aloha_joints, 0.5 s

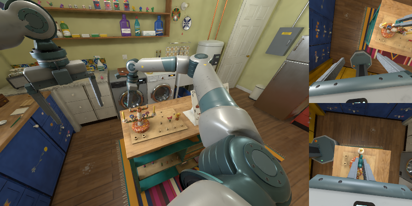R joints 108 53 -108 95 -74 73 154, 651 -320 256, 10 22 -97, 91 -42 0, 17. L joints 114 8 -84 91 -66 99 -94, 519 -63 430, 0 0 -100, 0 -100 0, 128. Torso joints 797. Camera 121 -62 678, 59 -55 -59, -68 -73 0
[1.982, 0.141, -1.459, 1.591, -1.158, 1.722, -1.636, 1.00, 1.883, 0.932, -1.880, 1.660, -1.286, 1.278, 2.682, 0.14, 0.797]

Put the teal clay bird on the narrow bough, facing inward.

[1.983, 0.141, -1.459, 1.591, -1.158, 1.722, -1.636, 1.00, 1.868, 0.932, -1.887, 1.670, -1.306, 1.261, 2.690, 0.09, 0.797]
